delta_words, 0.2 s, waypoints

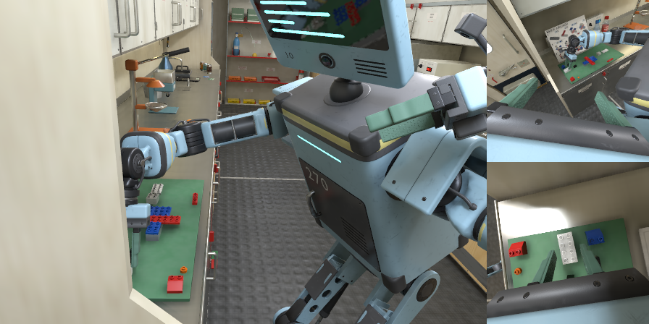R -234 495 600, 4 90 -43, -100 0 -9, 46. L 202 133 463, -81 50 29, 50 36 78, 110. Base. Camera 551, 2 39 92, 100 -5 0

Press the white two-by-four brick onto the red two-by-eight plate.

R right 1 down 12 near 6 L right 0
